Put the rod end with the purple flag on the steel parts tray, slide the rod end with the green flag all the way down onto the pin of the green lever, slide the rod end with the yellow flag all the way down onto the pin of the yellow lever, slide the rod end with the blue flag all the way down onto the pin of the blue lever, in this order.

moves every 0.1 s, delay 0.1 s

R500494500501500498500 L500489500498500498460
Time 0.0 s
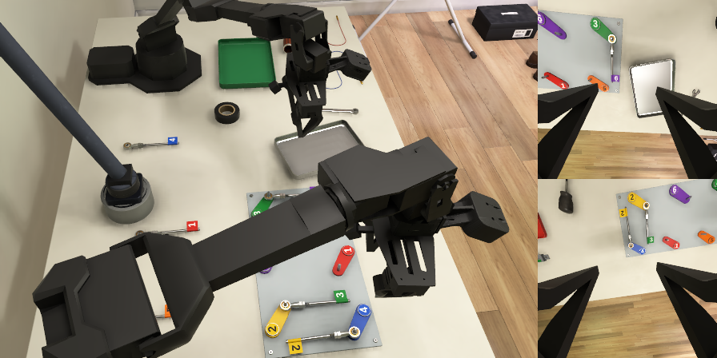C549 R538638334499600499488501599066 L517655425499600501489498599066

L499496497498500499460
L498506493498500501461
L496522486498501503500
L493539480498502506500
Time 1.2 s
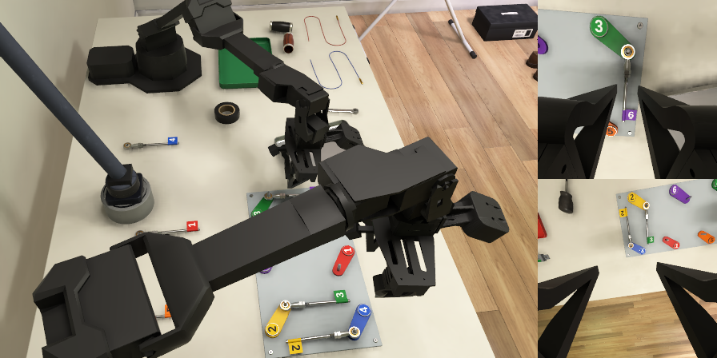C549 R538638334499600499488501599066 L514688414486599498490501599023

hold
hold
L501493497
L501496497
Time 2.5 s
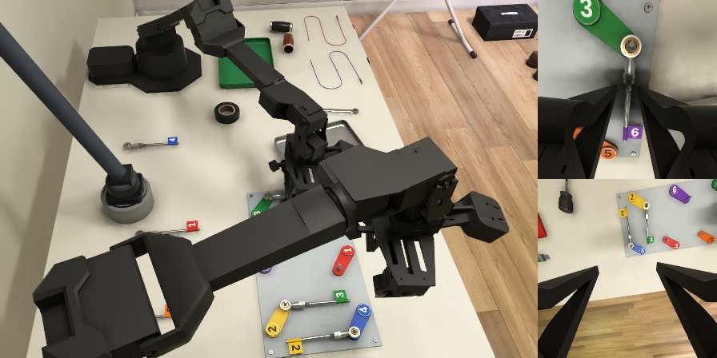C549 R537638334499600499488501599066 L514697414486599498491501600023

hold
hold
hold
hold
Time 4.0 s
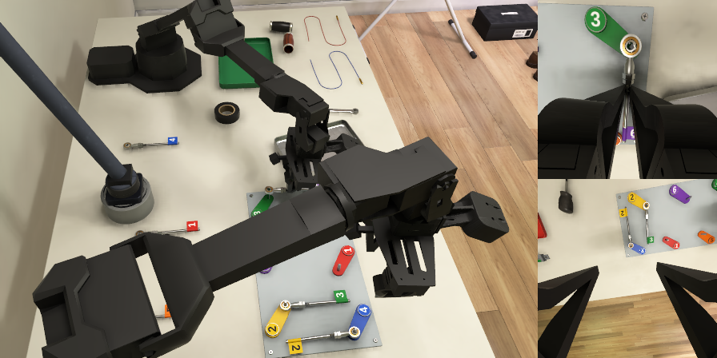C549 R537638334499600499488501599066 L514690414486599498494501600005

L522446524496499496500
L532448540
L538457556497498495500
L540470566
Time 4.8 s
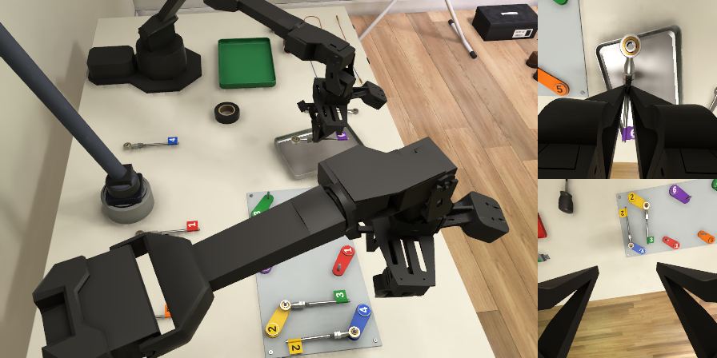C549 R537638334499600499488501599066 L530683445488599498492501600005

L504511514498500497500
L501511506499501498500
L501504502
hold
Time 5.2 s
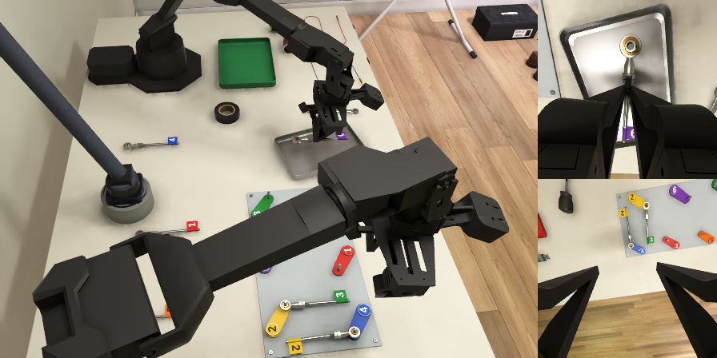C549 R537638334499600499488501599066 L530690449488599498492501600005

hold
hold
L503497498499499499500
L503502497498498499500
L504508497498497499500
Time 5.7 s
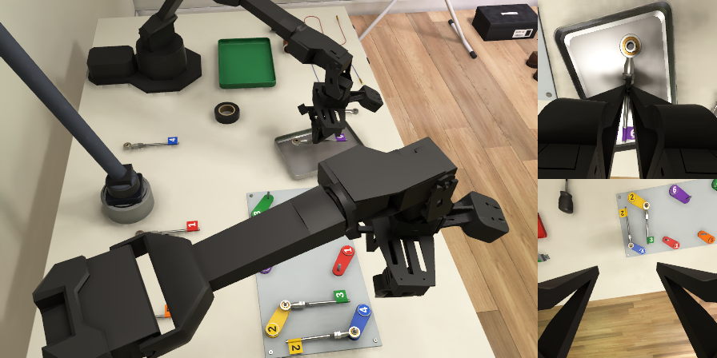C549 R537638334499600499488501599066 L530691449488599498492501600005

L505512497498497498500
L504511499
L503507499
hold
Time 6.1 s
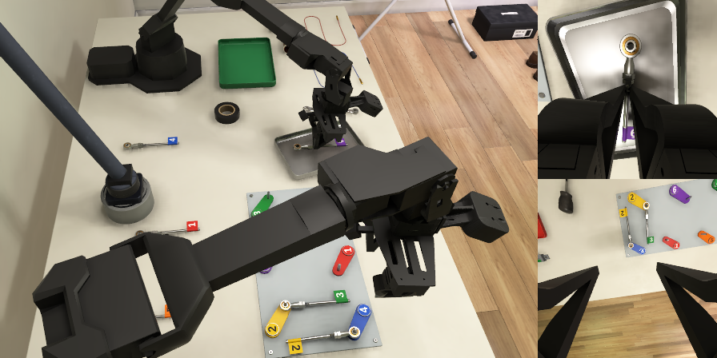C549 R537638334499600499488501599066 L530695448488599497490502599005

L502499499499500499500
hold
hold
L502498499
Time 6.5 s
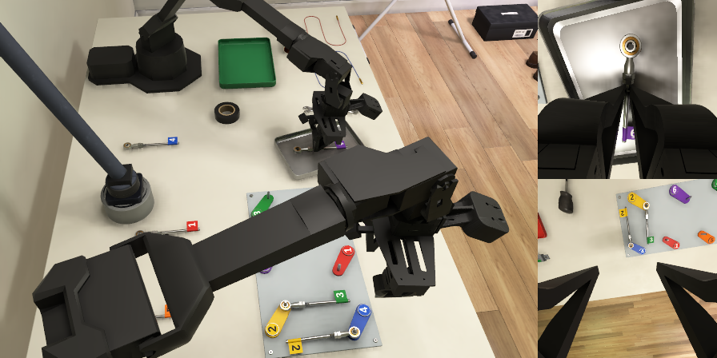C549 R537638334499600499488501599066 L531696448488599497490502599005

L502500500
hold
hold
hold
L502497499
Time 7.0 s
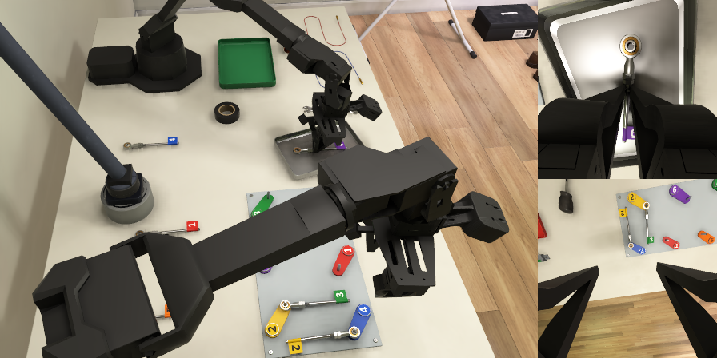C549 R537638334499600499488501599066 L531697448489599497490502599005

L502496499499500499519
L502494499
L502492499
hold
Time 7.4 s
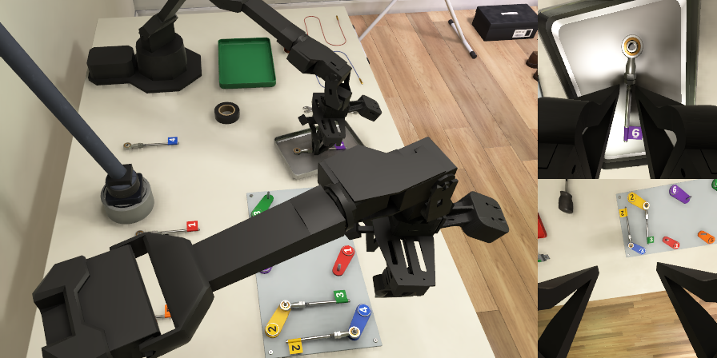C549 R537638334499600499488501599066 L530697448488599497490502599023

L503491500
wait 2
R499502505501499501460 L505477497497499497500
R499511510500498505460 L507462496496499496500
R497528519500497510460 L507446495496499495500
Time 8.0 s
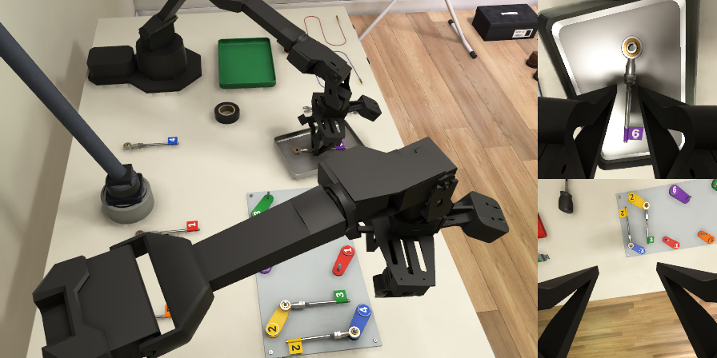C549 R537638334498600499488500599059 L530697448488599497490501599024

R495542526499496514500 L508433495
R490552530499495517500 L507435496
R485559531498495519500 L505445497
R480562529498496519500 L505458498
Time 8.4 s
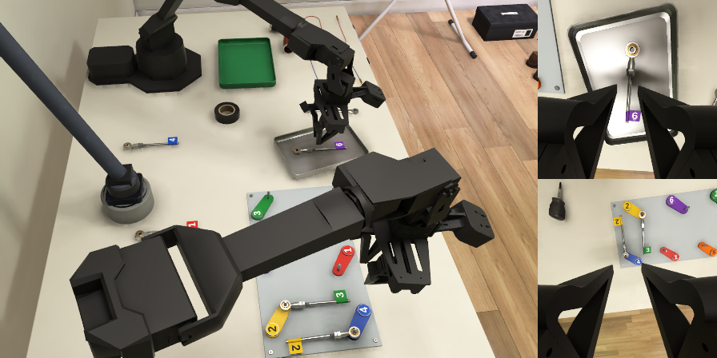C549 R536652341482598497484500599024 L531685448489599496490503599024

R477562526498496519500
R475561522498497517500
R476559518498497516500
R480553513498498512500
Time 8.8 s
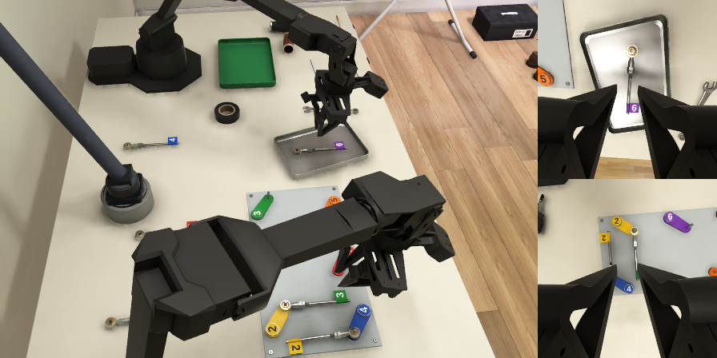C549 R529673349462592492479500598023 L531682448488599496490502599024

R486544509499498508500
R493532506
R497520503
R499510502
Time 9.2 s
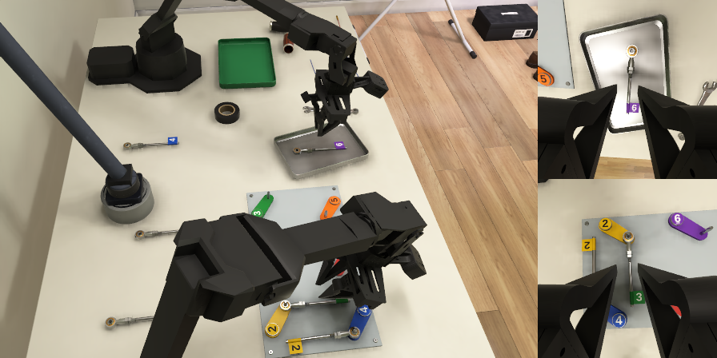C549 R524687352454588489478500597023 L531682448488599496490502599024

hold
hold
hold
R500504502
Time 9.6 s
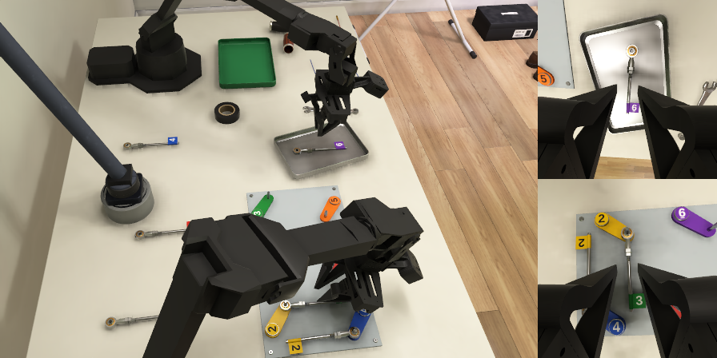C549 R524689352454588489478500597023 L531681448488599496490502599024

R501510503501500501500
R502518502
R502522501
R502520501501501500500
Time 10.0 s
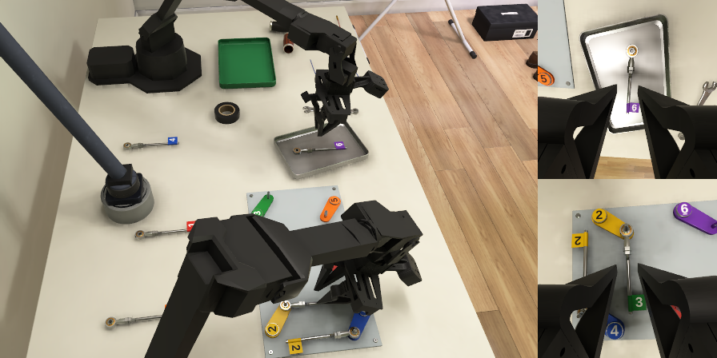C549 R525693352453588489477500597023 L531681448488599496490502599024

R501515500
R500509500
hold
R500500501
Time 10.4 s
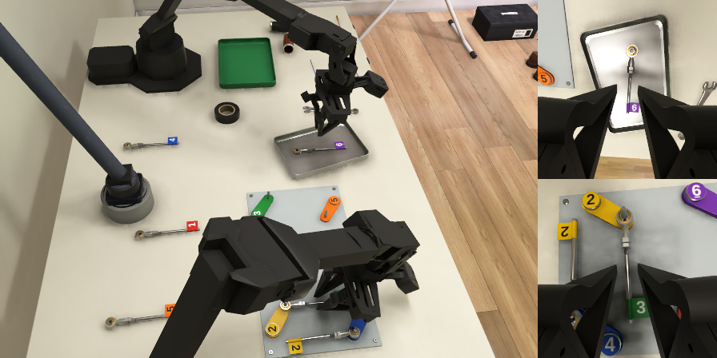C549 R525698352453588490478500598023 L531681448489599496490503599024

R501499501501500500476 L504478498
hold
hold
hold
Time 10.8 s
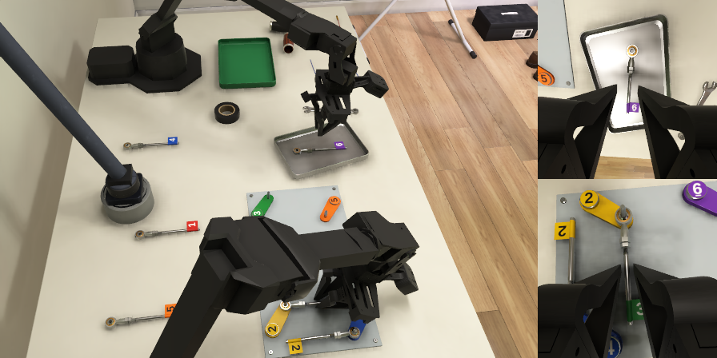C549 R525698352453588490478499598006 L531681448489599496490503599024

R501498500500500499500
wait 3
R504491501501500498500
R506485502501500497500
R506480503
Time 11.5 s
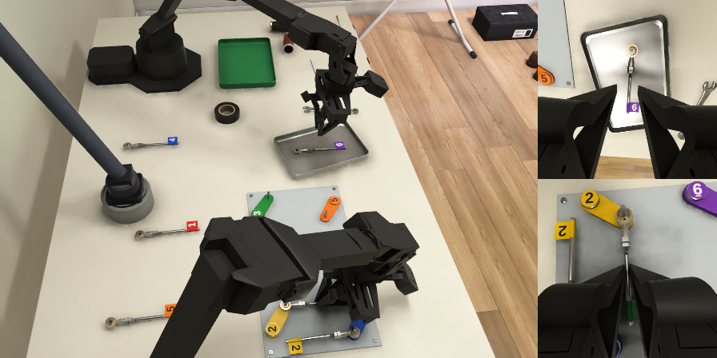C549 R525698352453588490478499598005 L531681448489599496490503599024

R505477504502499497500
R505475505
R505475505
R505474505
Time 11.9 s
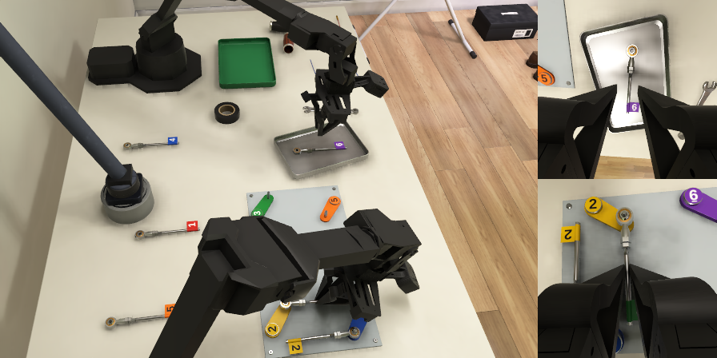C549 R525695352452587490478500598005 L531681448489599496490503599024

R505471506503500496500
R504464511503503495500
R503458521503508493500
R500455539504516491500
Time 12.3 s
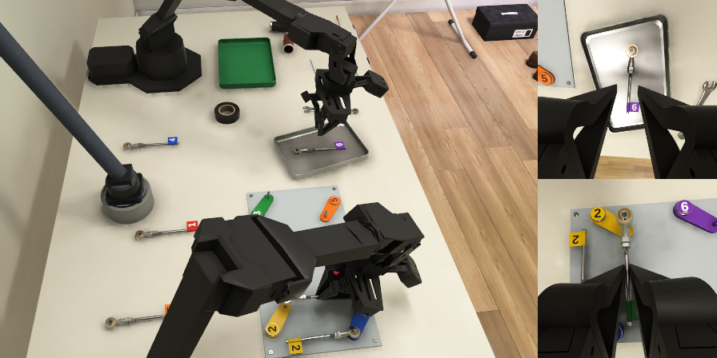C549 R525690353453588490480500598005 L531681448489599496490503599024

R497458557505524489500
R492470572505531490500
R488481581505536492500
R483488584507538495500
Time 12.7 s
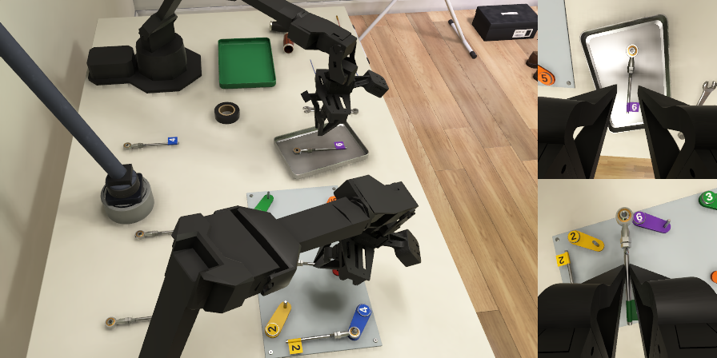C549 R522682369459591503509501600005 L531681448489599496490503599024

R480492583508539498500
R478503575507536501500
R479513563506532504500
R485519545505523504500
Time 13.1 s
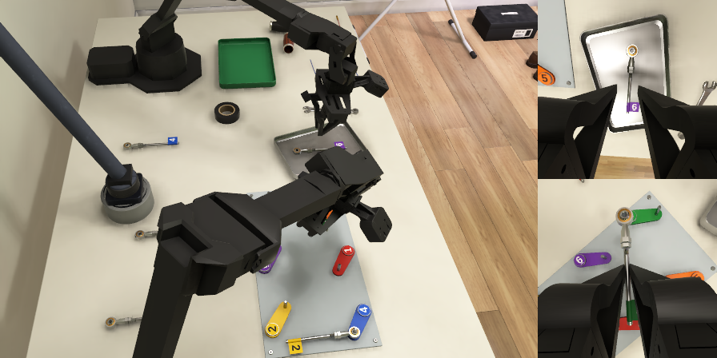C549 R515683393466591523551497586005 L531681448489599496490503599024

R491521528504515503500
R497518514
R499512506502503500500
R500505503
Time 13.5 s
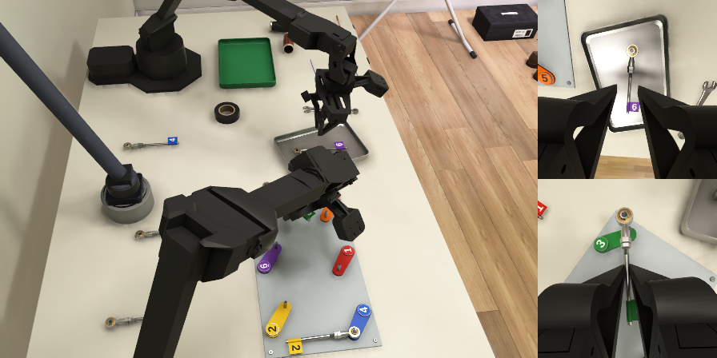C549 R511690402468589531564496577005 L531681448489599496490503599024

hold
hold
R499497502
R499497502501500500508
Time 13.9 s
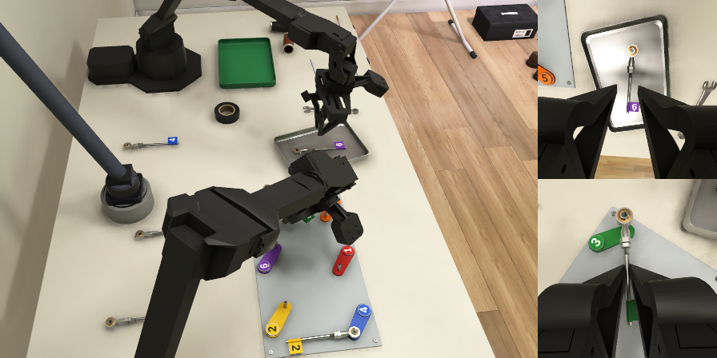C549 R512692402468589532564496576005 L531681448489599496490503599024

R500498502501500499500
hold
R501500503
R501501502502499499500
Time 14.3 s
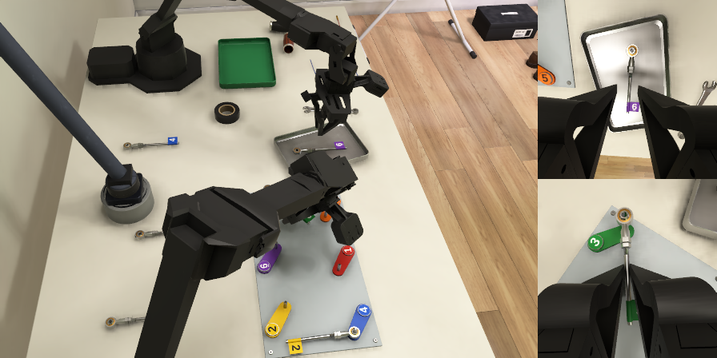C549 R512692402468589532565496576005 L531681448489599496490503599024

R500502502
R500501502
R499500503501501499500
R499499503
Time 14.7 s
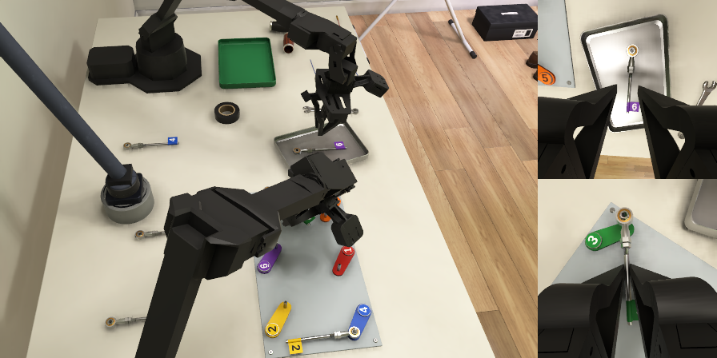C549 R512694402469589532564495577005 L531681448489599496490503599024

R499498501500501500500
R500498499500500500500
R501498498
R502498498
R501499500
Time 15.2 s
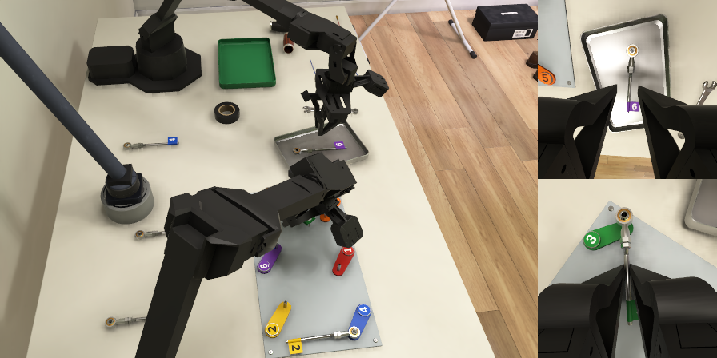C549 R512694402469589532564495576005 L531681448489599496490503599024

R499499502
R498499503
R498498504
R499498502
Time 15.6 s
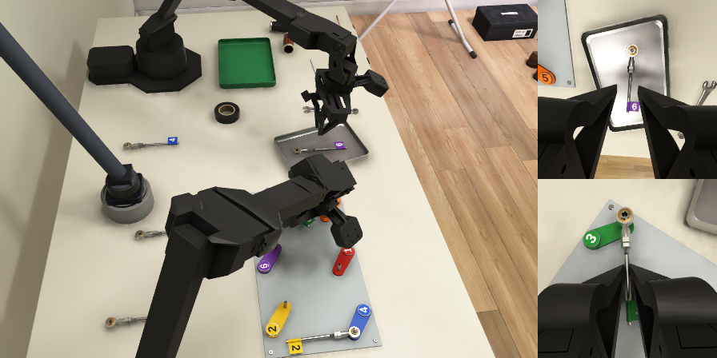C549 R512695402469589532564495576005 L531681448489599496490503599024

R500497500
R501497499
R502497499
R501497501
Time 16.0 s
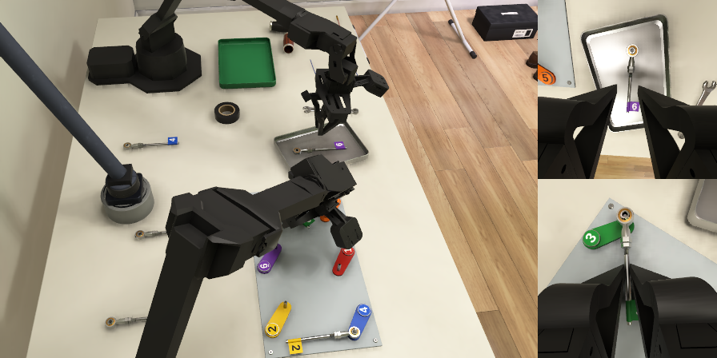C549 R512695402469589532564496576005 L531681448489599496490503599024

R500497503
R498497504
R498497505
R499497503
R500497501
R500497501
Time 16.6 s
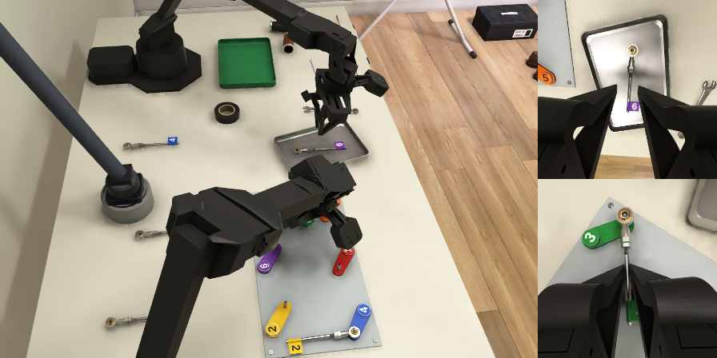C549 R512695402469589532565495576005 L531681448489599496490503599024

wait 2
R500499502501499499490
R500501503
R500504503
R499505503502499498500
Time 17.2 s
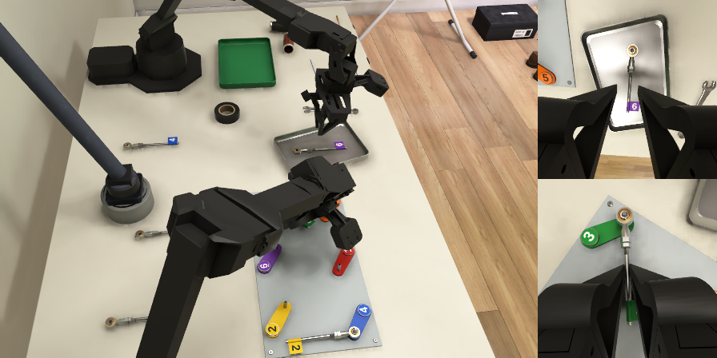C549 R512697402469590532564496576005 L531681448489599496490503599024

R499504503
R499503503
hold
R499500502
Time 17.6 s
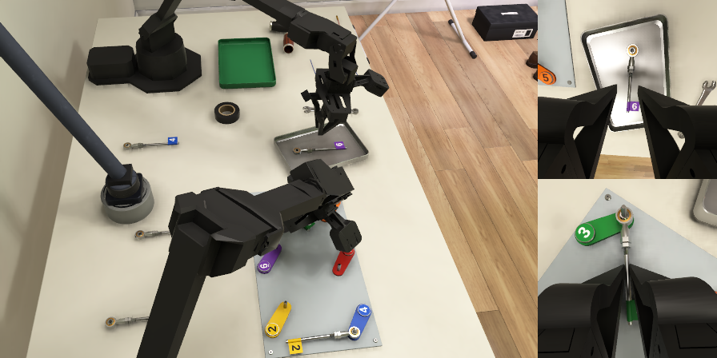C549 R512698402470590532564494577005 L531681448489599496490503599024

R499499502500501500500
hold
hold
R499498502501500500519
R500497502
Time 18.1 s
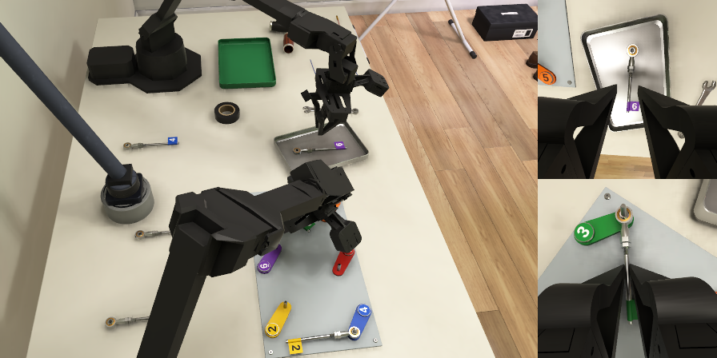C549 R512699402470590532564494577005 L531681448489599496490503599024

hold
hold
hold
hold
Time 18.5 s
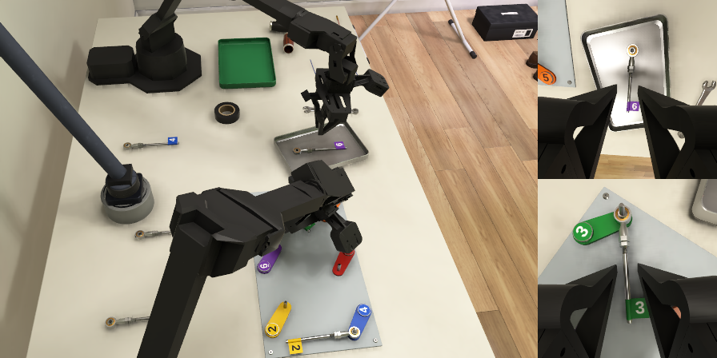C549 R512699402470590533564493576023 L531681448489599496490503599024

hold
R501484505502499498500
R503470506503499497500
R505456505503498496500
R507444503505496493500
R508446495505489489500
R508455486505480485500
